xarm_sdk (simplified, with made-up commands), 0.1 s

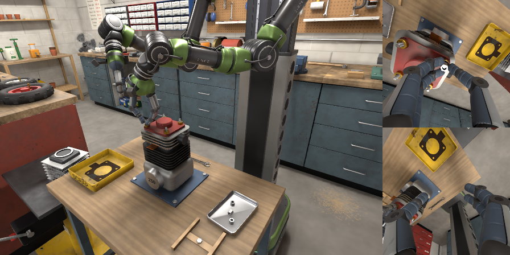R 535 -335 310, 0 0 -100, -59 -81 0, 70, tips 0 -45 145, 12 43 147, -12 43 146. L 587 -147 256, 2 2 -100, 37 -93 -1, 5, tips 0 11 146, 12 -12 147, -12 -9 147. Base. Camera 1027 395 549, -70 -56 -44, -61 79 -4
right.set_servo_cartesian([534.8, -334.8, 309.6, -179.9, -0.1, -36.3])
right.set_gripper_position(473)
right.move_thumb(0.0, -44.7, 145.3)
right.move_index(11.5, 42.8, 146.8)
right.move_middle(-11.5, 42.6, 146.5)
left.set_servo_cartesian([587.5, -146.5, 256.0, -179.3, -1.2, 21.9])
left.set_gripper_position(33)
left.move_thumb(0.0, 11.3, 145.8)
left.move_index(11.5, -12.0, 146.8)
left.move_middle(-11.5, -9.2, 146.5)
base.move(0.0, 0.0, 0.0)

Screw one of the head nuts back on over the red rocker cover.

right.set_servo_cartesian([534.9, -334.7, 309.6, -179.9, -0.1, -36.3])
right.set_gripper_position(475)
right.move_thumb(0.0, -44.8, 145.3)
right.move_index(11.5, 43.1, 146.9)
right.move_middle(-11.5, 42.9, 146.5)
left.set_servo_cartesian([585.5, -146.8, 257.1, -180.0, -2.8, -14.6])
left.set_gripper_position(24)
left.move_thumb(0.0, 11.8, 145.4)
left.move_index(11.5, -12.1, 146.7)
left.move_middle(-11.5, -4.2, 146.5)
base.move(0.1, -0.2, 0.0)
